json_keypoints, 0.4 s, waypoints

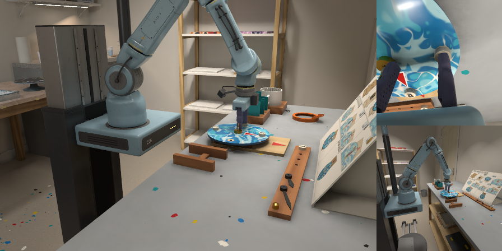R 493 80 54, 1 3 -100, -1 100 3, 54. Base. Camera 766 -926 364, -42 86 -30, 90 43 -1
{"arm": {"points": [492.1, 77.2, 173.9, 493.1, 43.3, 53.0, 492.5, 117.5, 55.0]}, "base": [0.0, 0.0, 0.000]}

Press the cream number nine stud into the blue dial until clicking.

{"arm": {"points": [492.5, 76.3, 154.0, 493.2, 43.0, 32.9, 492.6, 117.2, 35.2]}}
